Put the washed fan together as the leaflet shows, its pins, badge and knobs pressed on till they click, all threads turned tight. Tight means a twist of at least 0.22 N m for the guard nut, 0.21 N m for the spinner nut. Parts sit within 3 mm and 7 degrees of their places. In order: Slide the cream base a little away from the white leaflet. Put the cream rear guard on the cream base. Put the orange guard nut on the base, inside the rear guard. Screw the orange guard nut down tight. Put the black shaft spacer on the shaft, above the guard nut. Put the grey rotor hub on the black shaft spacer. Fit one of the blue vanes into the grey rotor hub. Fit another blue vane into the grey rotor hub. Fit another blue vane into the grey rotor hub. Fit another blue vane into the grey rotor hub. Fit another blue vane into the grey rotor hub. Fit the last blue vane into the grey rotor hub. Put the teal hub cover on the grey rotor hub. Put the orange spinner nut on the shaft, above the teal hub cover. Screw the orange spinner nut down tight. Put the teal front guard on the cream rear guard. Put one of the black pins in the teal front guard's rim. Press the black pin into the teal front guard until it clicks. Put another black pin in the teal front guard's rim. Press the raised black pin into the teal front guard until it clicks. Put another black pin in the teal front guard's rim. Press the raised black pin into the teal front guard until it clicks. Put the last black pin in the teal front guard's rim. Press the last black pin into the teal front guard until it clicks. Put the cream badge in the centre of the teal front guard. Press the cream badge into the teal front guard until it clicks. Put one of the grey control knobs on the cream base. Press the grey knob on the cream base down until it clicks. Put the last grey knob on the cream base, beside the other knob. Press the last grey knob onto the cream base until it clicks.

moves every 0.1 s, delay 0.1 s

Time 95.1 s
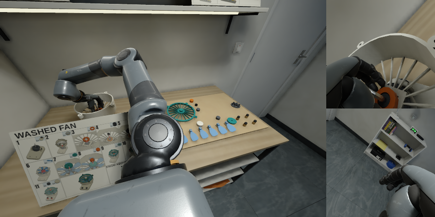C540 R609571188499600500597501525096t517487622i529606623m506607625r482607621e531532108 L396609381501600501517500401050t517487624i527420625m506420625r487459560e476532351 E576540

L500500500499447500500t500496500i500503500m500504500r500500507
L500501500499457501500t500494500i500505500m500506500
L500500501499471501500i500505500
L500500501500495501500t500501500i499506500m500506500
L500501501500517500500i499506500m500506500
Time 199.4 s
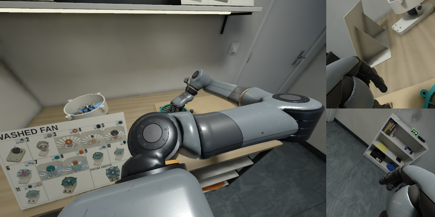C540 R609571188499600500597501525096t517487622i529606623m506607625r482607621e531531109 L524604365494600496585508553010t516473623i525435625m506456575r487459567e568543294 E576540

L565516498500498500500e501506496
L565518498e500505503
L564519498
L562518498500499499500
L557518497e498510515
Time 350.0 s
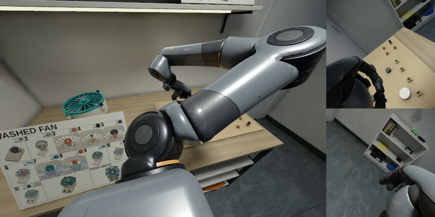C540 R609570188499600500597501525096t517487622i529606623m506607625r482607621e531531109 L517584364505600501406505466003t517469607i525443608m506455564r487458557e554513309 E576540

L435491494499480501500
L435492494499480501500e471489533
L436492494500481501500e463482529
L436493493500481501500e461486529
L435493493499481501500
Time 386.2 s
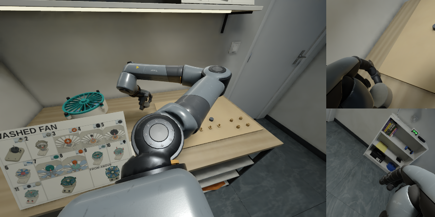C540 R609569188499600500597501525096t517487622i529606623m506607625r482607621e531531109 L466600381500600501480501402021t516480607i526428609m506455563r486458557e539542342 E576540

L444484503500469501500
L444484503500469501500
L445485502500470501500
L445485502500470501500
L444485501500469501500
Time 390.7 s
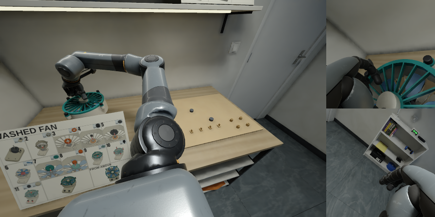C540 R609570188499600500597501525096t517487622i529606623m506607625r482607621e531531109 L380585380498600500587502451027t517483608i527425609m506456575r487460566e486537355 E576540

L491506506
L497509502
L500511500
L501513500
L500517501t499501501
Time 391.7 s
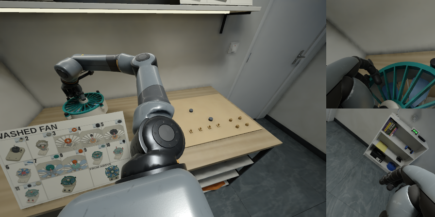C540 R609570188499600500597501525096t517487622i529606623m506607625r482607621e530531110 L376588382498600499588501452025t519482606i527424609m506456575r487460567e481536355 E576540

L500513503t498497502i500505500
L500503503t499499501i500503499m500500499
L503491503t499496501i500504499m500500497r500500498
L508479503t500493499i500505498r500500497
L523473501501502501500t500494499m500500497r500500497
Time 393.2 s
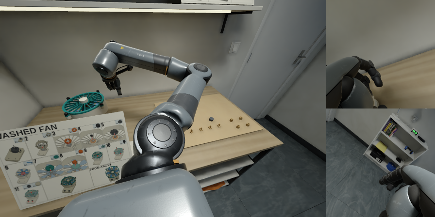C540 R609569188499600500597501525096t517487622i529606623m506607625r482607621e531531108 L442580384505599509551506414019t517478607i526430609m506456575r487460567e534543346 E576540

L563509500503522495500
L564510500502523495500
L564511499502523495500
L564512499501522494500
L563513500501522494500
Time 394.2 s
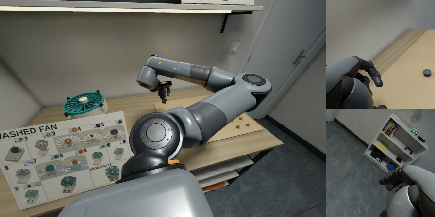C540 R609569188499600500597501525096t517487622i529606623m506607625r482607621e531531109 L510593384528596501474509404019t517478607i526430609m506456575r487460567e560541317 E576540

L561516500499522494500e508499483
L561517501499522495500e506499486
L561518501499521495500
L561519500498520495500
L561521500498520496500
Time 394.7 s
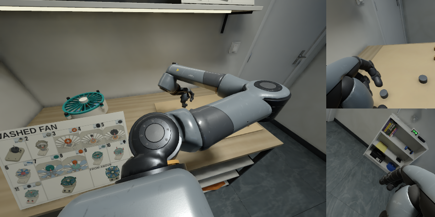C540 R609569188499600500597501525096t517487622i529606623m506607625r482607621e531531109 L544602383534593486439511421019t517478607i526430609m506456575r487460567e564543309 E576540

L560523500498518496500e503509494
L559525500499515497500e502508496
L556528500499511498500
L550530500499507498500
L540530500500504499500
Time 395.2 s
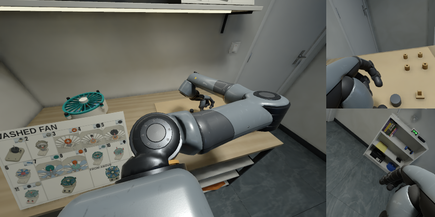C540 R609570188499600500597501525096t517487622i529606623m506607625r482607621e531531109 L575616383533591474421512439019t517478607i526430609m506456575r487460567e565550306 E576540

L523526500
L510518500
L502508500500500499500
L500501500
hold
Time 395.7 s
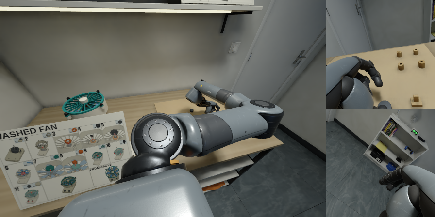C540 R609570188499600500597501525096t517487622i529606623m506607625r482607621e531531109 L581624383534590474420512441019t517478607i526430609m506456575r487460567e565554306 E576540

hold
L500506500
L500512500
L500517500501500501500
L500519500e499506502
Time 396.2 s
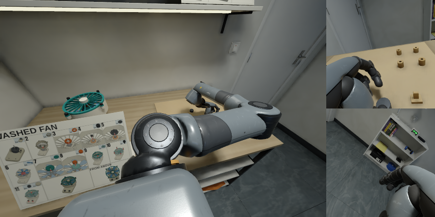C540 R609570188499600500597501525096t517487622i529606623m506607625r482607621e531531109 L581629383533591474420512441019t517478607i526430609m506456575r487460567e565557306 E576540

L500517499
L500512500
hold
hold
L500501500t500498501i500503500
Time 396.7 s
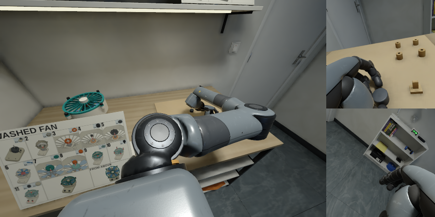C540 R609569188499600500597501525096t517487622i529606623m506607625r482607621e531531109 L582634383533591475420512441019t517478607i526430609m506456575r487460567e565559307 E576540

Lt500496501i499505500
hold
Lt500496500i500505500
Lt500501500i500501500
Lt500500499i500502499m500500499r500500499
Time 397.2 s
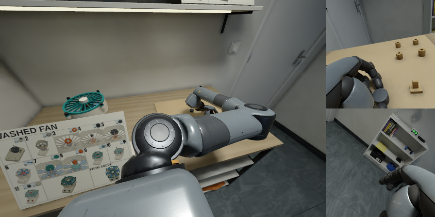C540 R609569188499600500597501525096t517487622i529606623m506607625r482607621e531531109 L581634383533591475420512441014t517475608i526434609m506456575r487460567e564559307 E576540

Lt500497499i500504498m500500497r500500497
Lt500495498i499505497
Lt500496499i500504498m500500497r500500497
L500501500t500498499m500500497r500500497
Lt501500500i500502500m500500497r500500497
Lm500500497r500500497
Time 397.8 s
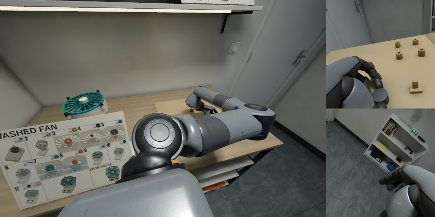C540 R609569188499600500597501525096t517487622i529606623m506607625r482607621e531531109 L581634383533591475420512441012t517474607i526435608m506456570r487460562e564559307 E576540

Li500503499m500500497r500499498
L500500500t500498499i500504498m500500497r500499498
L500495500m500500497r500499498
L500489500m500500497r500499498
L500486500t500501500i500502499m500500499
L500487499m500500501r500499500
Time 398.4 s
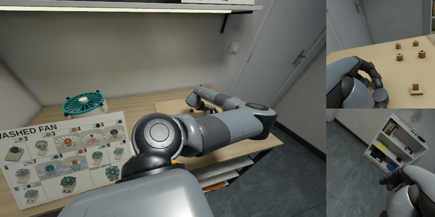C540 R609569188499600500597501525096t517487622i529606623m506607625r482607621e531531108 L581631382533591475421512441012t517474607i526435609m506456565r487458558e565557307 E576540

L500492500m500500502r500500501
Lt500498500i500503500r500500502
hold
hold
B499500500
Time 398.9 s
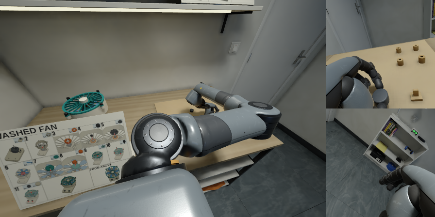C540 R609569188499600500597501525096t517487622i529606623m506607625r482607621e531531108 L581628382533591475420512441013t517475608i526435609m506456566r487458560e565556306 E576540

B490500500
B475500501
B461500500
B455500498
B458500497
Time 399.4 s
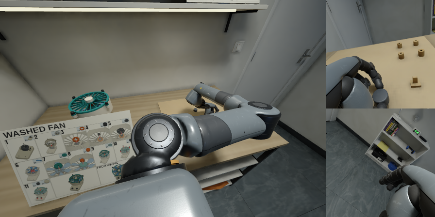C540 R609570188499600500597501525096t517487622i529606623m506607625r482607621e529531108 L581629382533591475420512441013t517475608i526435609m506456566r487458560e562556305 E576540

B467500498
B484500498
hold
hold
L502501500
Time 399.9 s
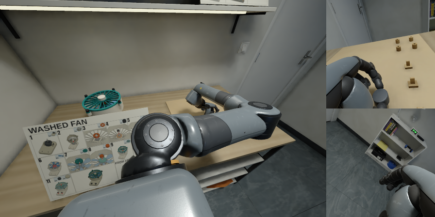C540 R609569188499600500597500525096t517487622i529606623m506607625r482607621e531531109 L581628382533591475420512441013t517475608i526435609m506456566r487458560e565556306 E576540

hold
hold
hold
hold
hold
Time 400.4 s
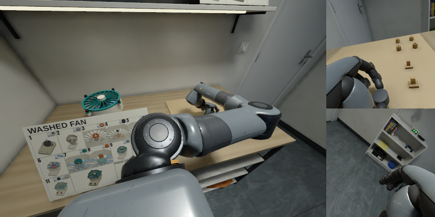C540 R609569188499600500597501525096t517487622i529606623m506607625r482607621e531531109 L582628382533591475420512441013t517475608i526435609m506456566r487458560e565556306 E576540

hold
L496490502
L491479505500498500500
L482468510500494500500
L472462513500490500500
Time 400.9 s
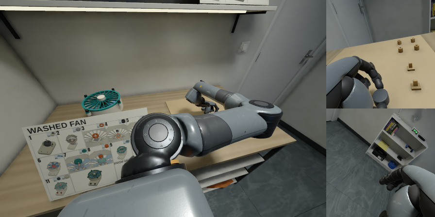C540 R609569188499600500597501525096t517487622i529606623m506607625r482607621e531531108 L579622384533591476422512439013t517475608i526435609m506456566r487458560e565552306 E576540

L463460514500484500500t501497499i500504499m500500501e499476502
L457462514499477500500e499474499
L455466512499472500500t501496499i500505498e501479492
L455471510500469500500m500500499r500500499e502482487
L455476508500468500500t500495498i499506497m500500498r500500498e502485486
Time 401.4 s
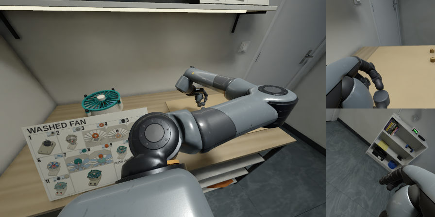C540 R609569188499600500597501525096t517487622i529606623m506607625r482607621e531531109 L558602392541591490452512413012t517474608i526436610m506456567r487458560e565541304 E576540

L453479507500467501500m500500497e502488485
L453483506500467501500t501494498i500507497r500499498e502491485
L451486505500466501500m500499498e501492487
L450490503500466501500
L450493501500466501500r500500499
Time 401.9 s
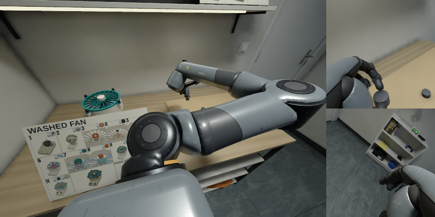C540 R609569188499600500597501525096t517487622i529606623m506607625r482607621e531531109 L532592396539591516511512401012t517474608i526436610m506455564r486457557e566535297 E576540

L450496499500467501500
L449499498500467501500
L449503497500466501500
L450506495500466501500
L451509493500466501500
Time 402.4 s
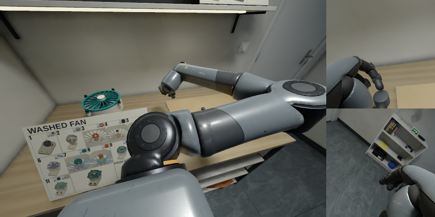C540 R609569188499600500597501525096t517487622i529606623m506607625r482607621e531531109 L504591395523591535566512426012t517474608i526436610m506455564r486457556e566536297 E576540

L451512491500466501500
L453514490499466501500
L453517488499466501500
L455519487500466502500
L456520485500466502500
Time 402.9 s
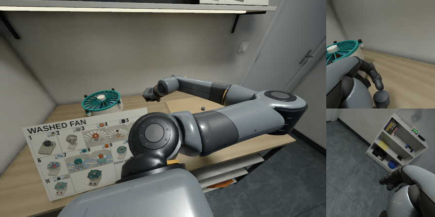C540 R609569188499600500597501525096t517487622i529606623m506607625r482607621e531531109 L478598389499591542597511478012t517474608i526436610m506455564r486457556e566553304 E576540

L457522483500466501500
L459523482500467501500e485536524
L461523481500470501500
L465521481500474500500
L470519481500480500500
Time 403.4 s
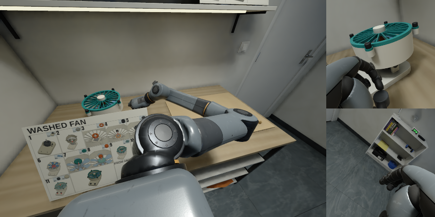C540 R609569188499600500597501525096t517487622i529606623m506607625r482607621e531531108 L455610379474591533592513536012t517474608i526436610m506455564r486457556e558572316 E576540

L476516483500486500500
L479514483500489500500t501495498
L480514483500491500500t501497499i500505498e491506511
L480513482500494500500t501498499i500504498m500501502r500500502
L480512481500495500500m500501503r500501503
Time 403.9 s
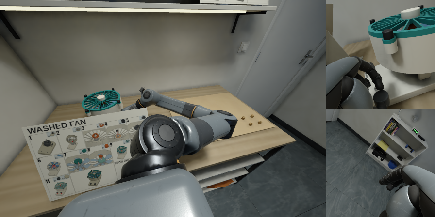C540 R609569188499600500597501525096t517487622i529606623m506607625r482607621e531531109 L442618370467591527581513557012t517474608i526436610m506455564r486457556e552577322 E576540

L484510481
L487507483500498500500m500500502
L493503490
L497501496
hold
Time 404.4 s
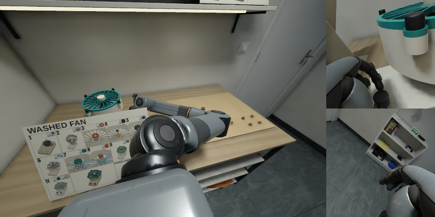C540 R609569188499600500597501525096t517487622i529606623m506607625r482607621e531531109 L435622362466591525579512560012t517474608i526436610m506456567r487458559e550579324 E576540

L500500500
L500500500
L495502498500500502500
L490504496500500504500
L491505497
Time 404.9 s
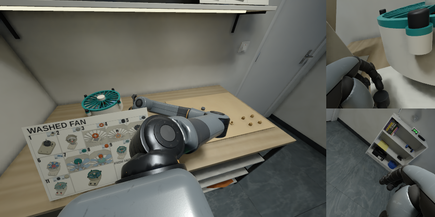C540 R609569188499600500597501525096t517487622i529606623m506607625r482607621e531531109 L433623361464590525578515560012t517474608i526436610m506456567r487458559e550581323 E576540

L495506498500500502500
L498507499
L499508500
hold
L500502500
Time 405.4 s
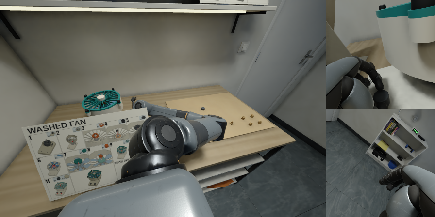C540 R609569188499600500597501525096t517487622i529606623m506607625r482607621e531531109 L431627360462589525578516560012t517474608i526436610m506456567r487458559e548584323 E576540

hold
hold
Lt500499499i500502499
Lt499500500i500501500
L500499500t500501500i500499500
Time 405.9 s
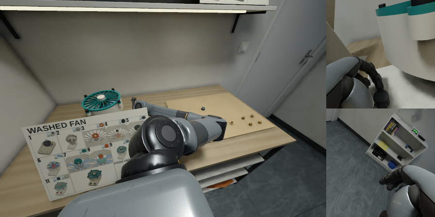C540 R609569188499600500597501525096t517487622i529606623m506607625r482607621e531531109 L431627360462589525578516560012t517474608i526436610m506456567r487458559e549584323 E576540

Lt500502500i500498500
Lt500503500i500497500
Lt500503500i500495500m500500501r500500501
Lt500501500m500501504r500501504
Li500498499m500500505r500501505
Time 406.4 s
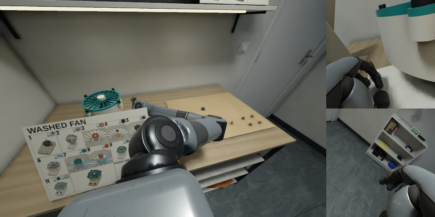C540 R609569188499600500597501525096t517487622i529606623m506607625r482607621e531531109 L431626360462589525578516560017t517477608i526431610m506456568r487459561e549584323 E576540

Lm500500505r500501505
Lm500500504
L500496500r500500502e501494503
L500489500
L496487498r500500501
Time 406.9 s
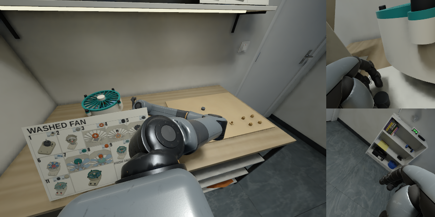C540 R609569188499600500597501525096t517487622i529606623m506607625r482607621e531531108 L431624360462589525578516560017t517477608i526430609m506456574r487459566e549582324 E576540

L489491495
L486497494
L488503495
L492508497
L497511498
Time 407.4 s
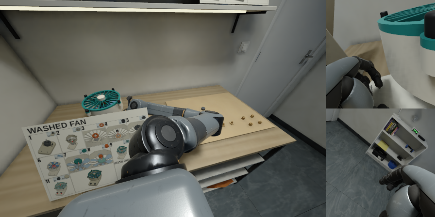C540 R609569188499600500597501525096t517487622i529606623m506607625r482607621e531531108 L426624358462589525578516560017t517477608i526430609m506456574r487460566e546582327 E576540

L500512499
L500516500
L499516500
L498515501
L498514501t495502503
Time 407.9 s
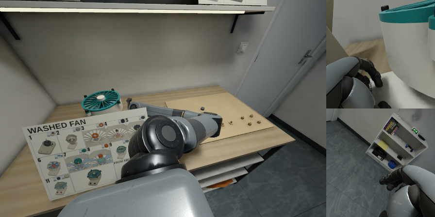C540 R609570188499600500597501525096t517487622i529606623m506607625r482607621e530531109 L425626358462589527578515561015t521475605i526430609m506456574r487460566e545583328 E576540

L497514501t494502504
Lt493502505
R498498503 L499509501t492504505i500499500
L502501502t491505505
L508493505t490506505e507495495
